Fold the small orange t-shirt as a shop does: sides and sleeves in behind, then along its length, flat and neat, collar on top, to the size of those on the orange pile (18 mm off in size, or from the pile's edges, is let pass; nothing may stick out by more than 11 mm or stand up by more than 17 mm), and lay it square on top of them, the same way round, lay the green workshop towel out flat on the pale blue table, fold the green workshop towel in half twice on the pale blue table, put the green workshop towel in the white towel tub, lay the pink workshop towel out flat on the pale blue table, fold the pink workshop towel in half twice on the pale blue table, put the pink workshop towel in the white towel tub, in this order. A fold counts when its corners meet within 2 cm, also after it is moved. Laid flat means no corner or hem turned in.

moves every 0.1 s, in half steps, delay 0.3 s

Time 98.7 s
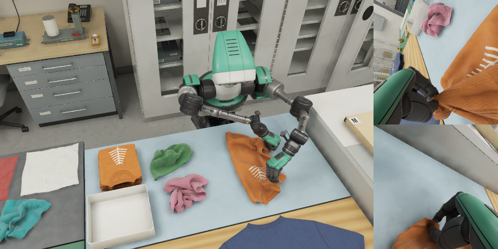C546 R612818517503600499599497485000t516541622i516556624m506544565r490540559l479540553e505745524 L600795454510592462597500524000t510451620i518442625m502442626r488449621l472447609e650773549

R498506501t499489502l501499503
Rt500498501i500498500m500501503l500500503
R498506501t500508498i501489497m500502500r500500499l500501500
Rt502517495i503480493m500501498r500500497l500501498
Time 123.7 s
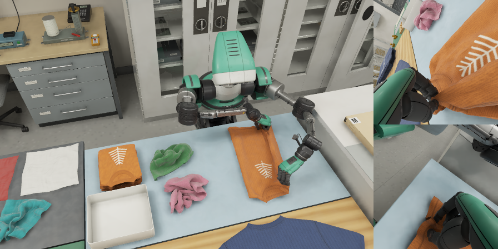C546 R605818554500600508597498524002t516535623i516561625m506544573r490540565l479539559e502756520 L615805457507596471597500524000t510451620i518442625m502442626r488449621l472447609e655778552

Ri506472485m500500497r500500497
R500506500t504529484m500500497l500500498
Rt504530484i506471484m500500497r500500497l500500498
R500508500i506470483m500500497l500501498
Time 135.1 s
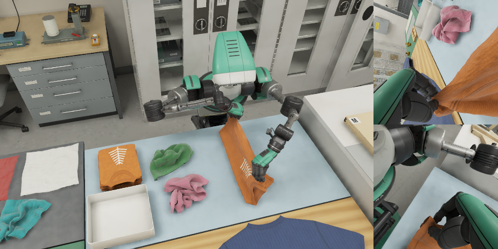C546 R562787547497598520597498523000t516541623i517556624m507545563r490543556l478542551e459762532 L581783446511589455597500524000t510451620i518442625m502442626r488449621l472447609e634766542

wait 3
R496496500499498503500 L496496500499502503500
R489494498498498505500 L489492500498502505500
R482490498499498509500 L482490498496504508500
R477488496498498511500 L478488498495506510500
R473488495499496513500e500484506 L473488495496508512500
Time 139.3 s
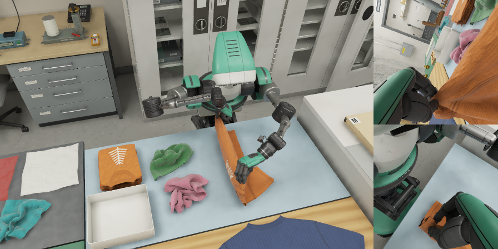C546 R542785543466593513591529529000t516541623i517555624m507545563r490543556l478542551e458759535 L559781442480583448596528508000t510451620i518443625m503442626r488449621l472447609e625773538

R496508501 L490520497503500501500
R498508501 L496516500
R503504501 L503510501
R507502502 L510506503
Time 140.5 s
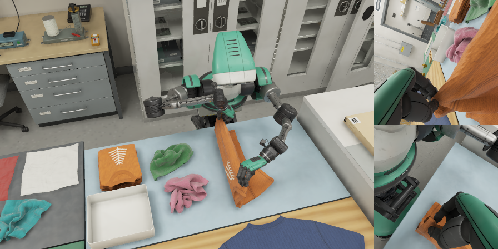C546 R546788544466593513591529529000t516541623i517555624m507545563r490543556l478542551e461758533 L564787443479584450595529509000t510451620i518443625m503442626r488449621l472447609e630777539

R521500505 L525500506502500499500
R521502505 L525498506
R524502506 L524496506
R524500506499500498500 L525498506501500502500
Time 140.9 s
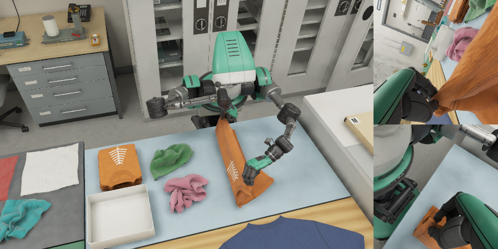C546 R550788545466593512591529529000t516541623i517555624m507545563r490543556l478542551e465756530 L569787444479584450595529509000t510451620i518443625m503442626r488449621l472447609e634778541

R524500506 L525498506
R519500506497500499500 L521498505
R515500505 L516498503502500499500
R510500503 L511498502
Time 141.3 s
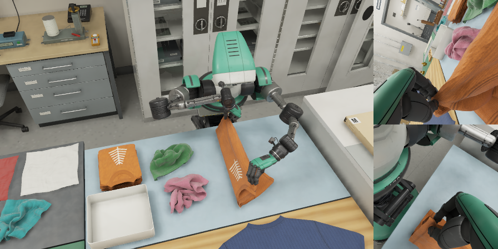C546 R555789545467593512591529529000t516541623i517555624m507545563r490543556l478542551e469755529 L574787445479584451595529509000t510451620i518443625m503442626r488449621l472447609e637778542

R507500502
hold
hold
hold
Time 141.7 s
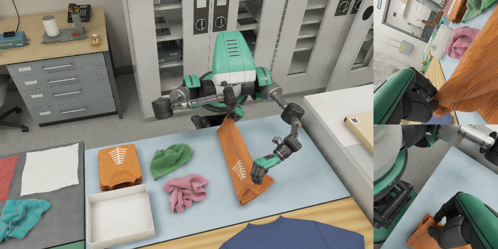C546 R558789546467594511591529529000t516541623i517555624m507545563r490543556l478542551e471755528 L577787446479585452595529509000t510451620i518443625m503442626r488449621l472447609e639778542

hold
hold
hold
Ri506468481
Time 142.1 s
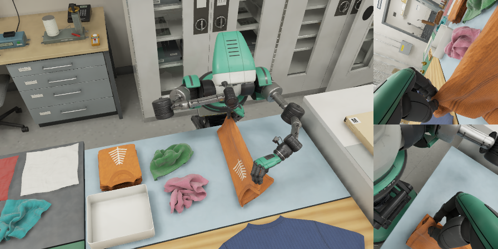C546 R558789546467594511591529529000t516541623i517555624m507545563r490543556l478542551e471755528 L577787446479585452595529509000t510451620i518443625m503442626r488449621l472447609e639778542

hold
L501500502
hold
hold
hold
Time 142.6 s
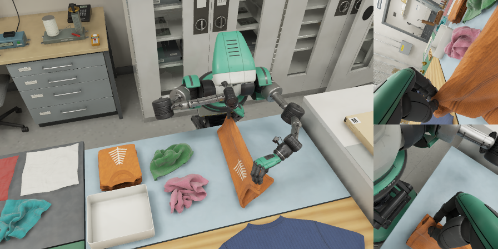C546 R558789546467594511591529529000t516540623i517555624m507545563r490543556l478542551e471755528 L577787446479585452595529509000t510451620i518443625m503442626r488449621l472447609e639778542

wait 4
R503500501 L504496500
R508502504501500502500 L510492503
R514502503e518488498 L517490505
R518504504500498504500 L521490505499500498500
R521506505498498505500 L525492506
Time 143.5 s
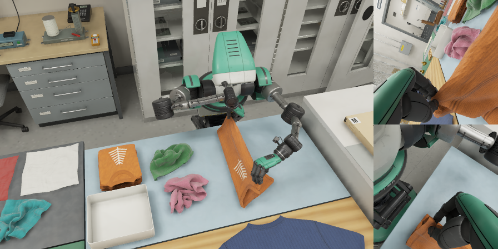C546 R559789546466594511591529529000t516540623i517555624m507545563r490543556l478542551e472755527 L578786446479585452595529509000t510451620i518443625m503442626r488449621l472447609e639778542

R522508507 L525494506501500497500
R519508506499500503500 L524496506501500497500
R517510505500500504500 L523498504501498497500
R517512505 L521504505502500499500
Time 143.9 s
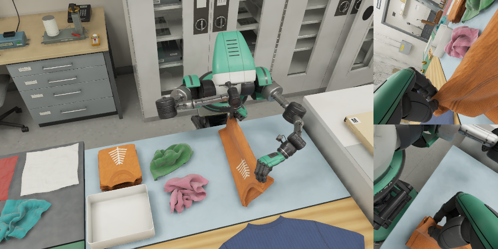C546 R562790547464593510590532529000t516540623i517555624m507545563r490543556l478542551e477752526 L583785447480585452596528509000t510451620i518443625m503442626r488449621l472447609e641778543

R517514505497500503500 L518510504504500500500
R514514503497498503500 L516518503504500500500
R512514504497498503500 L514522503504500500500
R512516504499500503500 L514526503504500500500e510506505
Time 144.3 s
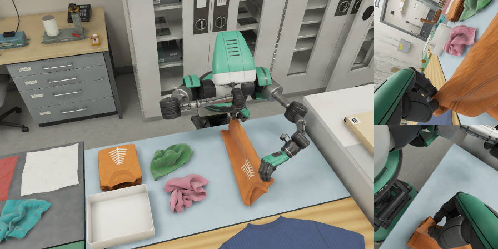C546 R566793548461592509589535529000t516540623i517555624m507545563r490543556l478542551e481752525 L587786448481586453596527510000t510451620i518443625m503442626r488449621l472447609e643778544

R512518504497500503500 L516528503504500500500
R512518504497500503500 L514526503504500500500
R514518503497500503500 L514526503505500502500
R514518503497500503500 L514522503
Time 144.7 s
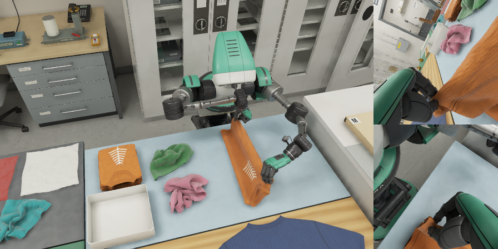C546 R568796548459591508588537529000t516540623i517555624m507545563r490543556l478542551e485752524 L590791448481587455596527511000t510451620i518443625m503442626r488449621l472447609e645780545

R514518503497498503500 L516524503504500500500
R515516505497498503500e517490500 L514522503504500500500
R515516505497500503500e519492499 L513522501505500502500
R515516505497500503500e523496498 L514522503505500502500
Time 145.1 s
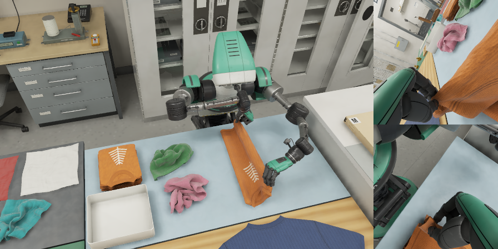C546 R571800548457590505587540529000t516540623i517555624m507545563r490543556l478542551e489752523 L593796449480589458595527512000t510451620i518443625m503442626r488449621l472447609e647782546

R515518505497500503500e522500496 L514522503504500500500
R517520505497498503500e520498497 L516524503504500500500
R517518505496500501500t504534481 L516522503504500500500
R518518504496500501500 L516522503504500500500
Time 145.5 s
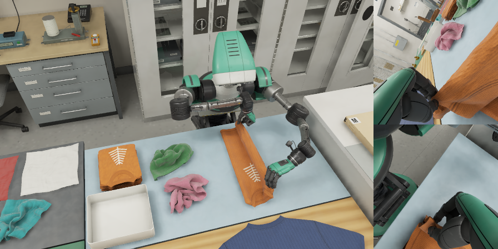C546 R574803549455589504586543528000t516540623i517555624m507545563r490543556l478542551e493751522 L596801449479590461595528513000t510451620i518443625m503442626r488449621l472447609e647784547

R519516506495500504500 L516520503504500499500
R519516506 L518520504504500499500
R519516506495498504500 L518520504504500499500
R521516505 L518518504504498499500
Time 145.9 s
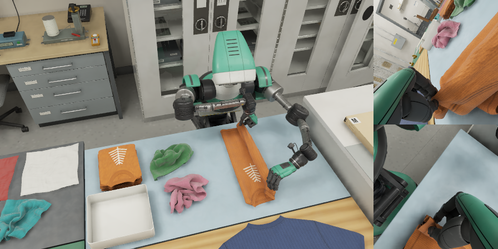C546 R577807550453588501585545528000t516540623i517555624m507545563r490543556l478542551e498750522 L599805450479591464595528514000t510451620i518443625m503442626r488449621l472447609e647786547

R522516507495500504500 L518518504
R522516507497500503500 L521516505503500501500
R524514506496500506500 L521516505503500501500
R523512504 L518512504
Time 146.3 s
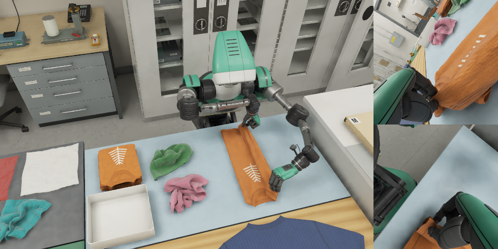C546 R581811551451587499584548527000t516540623i517555624m507545563r490543556l478542551e504750522 L603809451480592466595526515000t510451620i518443625m503442626r488449621l472447609e649787548

R521510505497500503500 L516512503502500499500
R515508505497500503500 L514508503
R510506505 L511506502
R507502502
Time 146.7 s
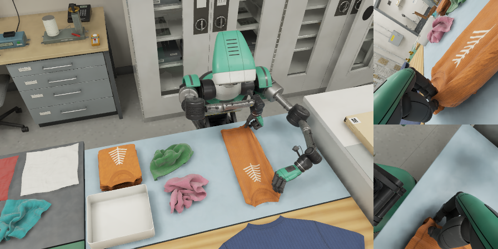C546 R586813552448585497582551526000t516540623i517555624m507545563r490543556l478542551e511750522 L607812451480592467595527515000t510451620i518442625m503442626r488449621l472447609e650788549

hold
hold
hold
hold
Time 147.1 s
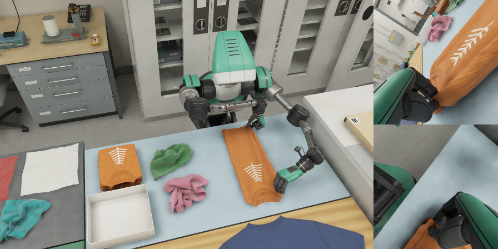C546 R587814552447585496581552525000t516540623i517555624m507545563r490543556l478542551e514750523 L608813452480592467595526515000t510451620i518442625m503442626r488449621l472447609e650789549

Rt504532483i506470483 Lt510474485
Rt503528486i505473486 Lt509480490i502518493m502511495r500499500l500499500
Rt503527487i505475487 Lt507497499i502508497m502505497r500495500l500496500
R503500501t502521491i504480491m500500502r500499501l500499501 L503500501t505511504i502500500m501500499r500492500l500493500
Rt500507497i501493497m500500504r500500504l501499503 Lt504513504m500501499r500494500l500495500
R505500502t499494501i499506501m500497508r500498505l501497506 L505500502t504518503i500495500m500496499r500493500l500493500
R505498502i499505501m500499506r500498508l500498505 L505498502t502508501i500498500m500499499r500498500l500498500
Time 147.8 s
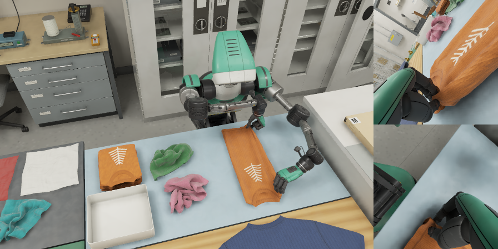C546 R588814552447585496582552525000t516540623i516555624m507545563r490543556l478542551e514750523 L608813452480592467595526515000t512454621i521442625m504441626r488445621l472443609e650789549

R507498502t500488501i499511501l500499503 L507498502t500507500i500494500m500494500r500494500l500494500
R507498502t500495501i499504501m500500502r500499503l500500502e508496504 L507496502t499500500i500498500m500498500r500498500l500497500
R508496504t500493500i499506500m499499503r500500502e508492505 L510494503t499505500i500493500m500493500r500493500l501492500
R508494504t500499500i500501500m499500502r500500501l501500502 L508492504t500501500i500498500m500498500r500498500l501498500
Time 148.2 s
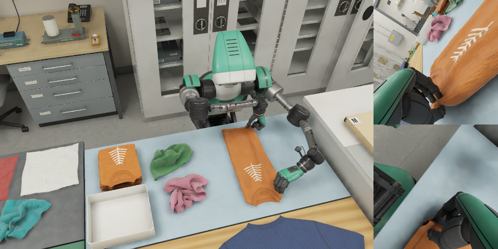C546 R589814552447585496581552525005t515533624i516561625m507543570r490540565l478539557e515751523 L610813452480592467595526515015t516469624i521439625m504439625r488439621l472437609e650789549

R505488502t500494500i500507500m500500502 L505484502t500506500i500494500m500493500r500493500l500494500
R503482501t500499500i500502500m500501501 L503476501t500502500i500499500m500498500r500499500l500499500
R500470500t500495500i500505500l500500501 L500464500t500505500i500495500m500495500r500495500l500495500
R500460500 L500456500
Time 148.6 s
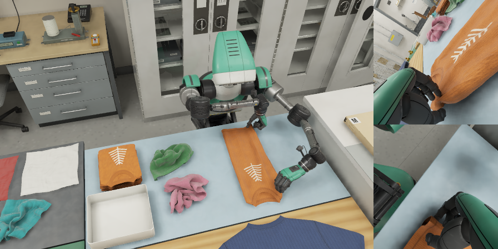C546 R590813553447585496581552525013t515527625i515566625m506543573r490540566l479539559e516749524 L611812452480592467595526515024t515473624i521433625m504433625r488433621l473431609e651788550

R497456499501500491500 L499454503502498495500t500503500
R497460497504500482500 L500458504504496488500
R492464490506502475500e446500492 L499462509504496482500e504464500
R493466486507502474500e442504492 L500466513504494482500e510466505
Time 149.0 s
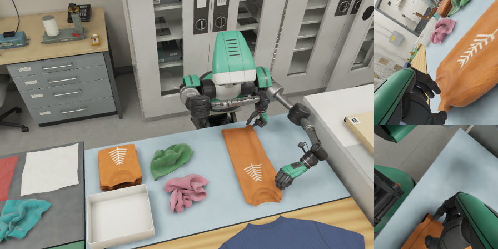C546 R590806553449586496582551525020t515523625i515571625m506544574r490540566l479539560e515748524 L611804452481593468595526516033t515477624i521429625m504428625r488428621l473426609e650784549

R491466482507502474500 L504466518504494482500
R492468479507502474500 L504466522502494482500
R492472477506502475500 L506472523502494482500
R492476477506502476500 L505478524503496486500
